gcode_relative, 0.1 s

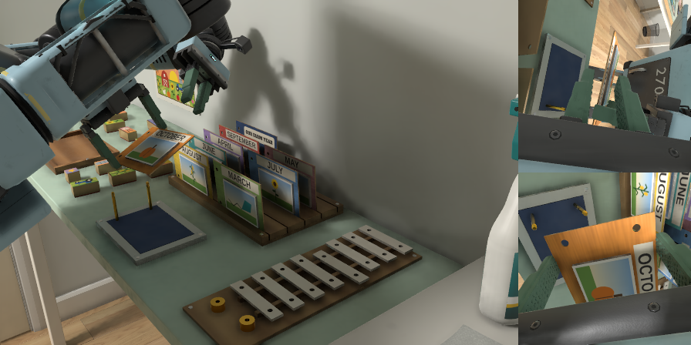R 398 63 939, 41 -10 -91, 91 12 40, 103. L 507 39 997, -61 -62 -49, -64 3 76, 24. Base. Camera 40 -853 1278, 52 76 -39, 81 -58 -5

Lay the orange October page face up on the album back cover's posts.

T1 G91 G1 X-3.6 Y-0.7 Z-9.2 A0.9 B4.2 C-0.7 S97.2
T2 G91 G1 X7.0 Y7.1 Z-0.4 A1.6 B-4.0 C1.4 S23.7
